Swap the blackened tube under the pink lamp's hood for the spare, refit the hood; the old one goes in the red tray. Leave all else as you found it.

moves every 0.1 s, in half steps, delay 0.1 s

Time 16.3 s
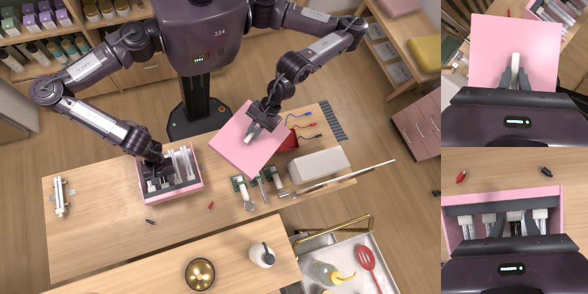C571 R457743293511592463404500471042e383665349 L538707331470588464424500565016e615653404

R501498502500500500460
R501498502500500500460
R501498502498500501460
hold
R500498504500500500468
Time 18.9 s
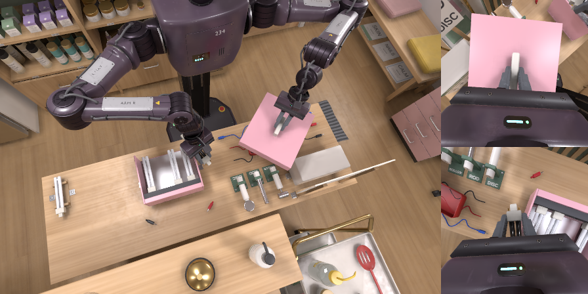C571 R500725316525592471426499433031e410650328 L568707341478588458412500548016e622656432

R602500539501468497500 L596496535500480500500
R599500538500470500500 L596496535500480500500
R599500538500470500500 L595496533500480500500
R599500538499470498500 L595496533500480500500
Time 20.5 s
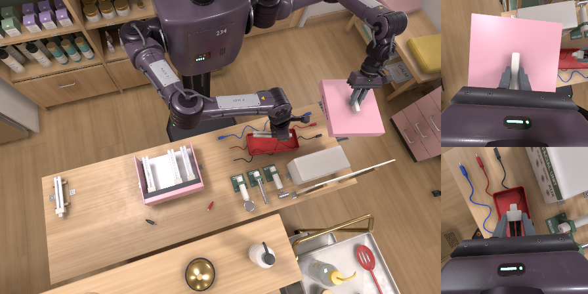C571 R582737345538592499498500400031e484656333 L644707367502588453400500496016e615660466

hold
hold
hold
hold
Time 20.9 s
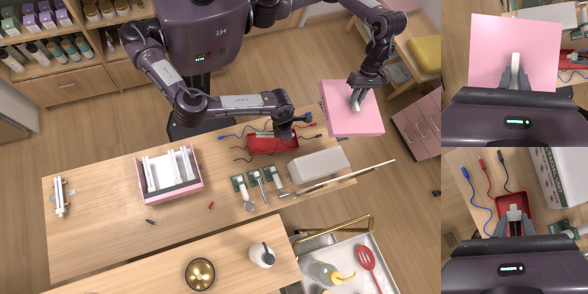C571 R584738346538592500500500400031e486657334 L644707366502588453400500496016e616660466

hold
hold
R494498500 L494496500
hold
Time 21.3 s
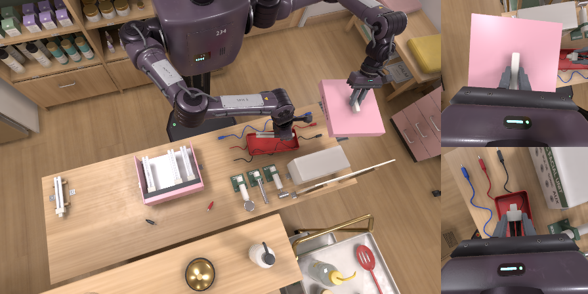C571 R585739346538592500500500400031e486657334 L644707366502588453400500496016e616660466

R494498500
L496496501
hold
R497506503
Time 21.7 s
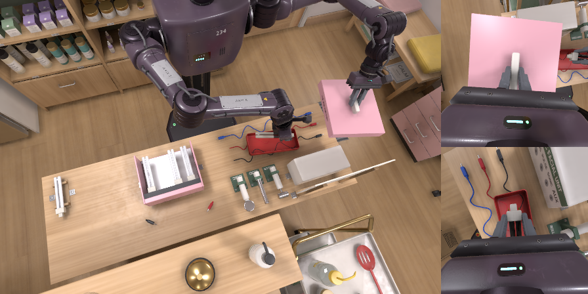C571 R584739346538592500500500400031e485657334 L644707366502588453400500496016e616660466

R499526503
R499544503499498498500
R499556503
R498556501
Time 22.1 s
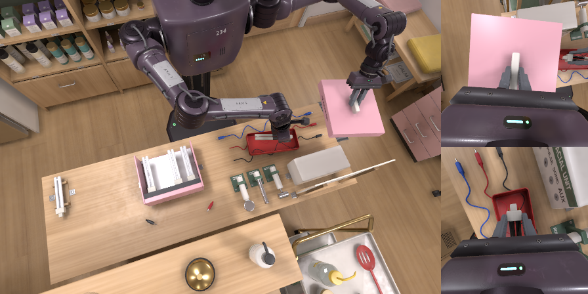C571 R584746346539592500501500400031e486660334 L644707366502588453400500496016e616660466

R498546501
R497532503
R496524501
R496516501
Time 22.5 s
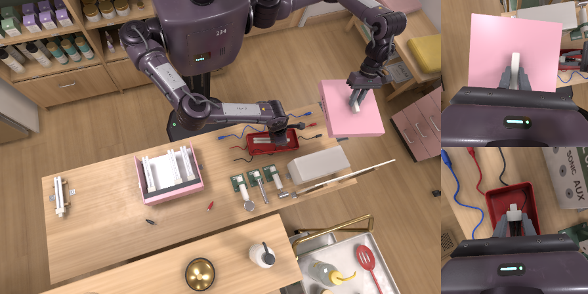C571 R585756346539592500501500400031e487666336 L644707366502588453400500496016e616660466

R496506501
hold
hold
R496498501500500500515
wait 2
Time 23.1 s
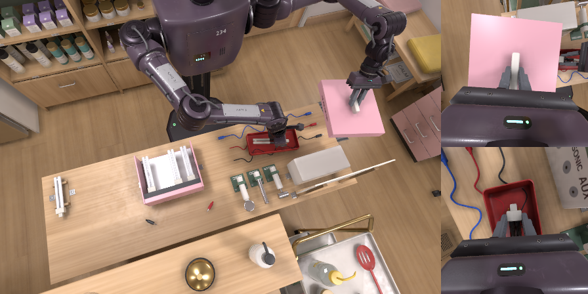C571 R585757346539592500501500400031e487667336 L644707366502588453400500496016e616660466

hold
hold
hold
R498488501
